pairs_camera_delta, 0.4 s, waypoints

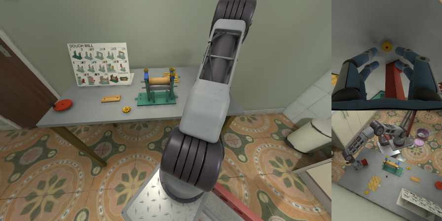R 305 -243 834, -14 74 65, 57 60 -56, 38, tips 19 -27 146, 18 27 147, -18 27 146, -18 -28 146. Base. Head -51 47. Camera 480, 0 -68 -73

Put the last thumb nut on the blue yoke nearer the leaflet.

position x=+0 y=+13 z=+14 rotation rx=+0.0 ry=-0.3 rz=-0.3 grip=-14 thumb thumb_x=+0 thumb_y=+7 thumb_z=+0 index index_x=+0 index_y=-8 index_z=+0 middle middle_x=+0 middle_y=-7 middle_z=+0 ring ring_x=+0 ring_y=+8 ring_z=+0 | base forward=+0 left=+0 turn_left=+0.0 | head pan=+0.2 tilt=+0.0
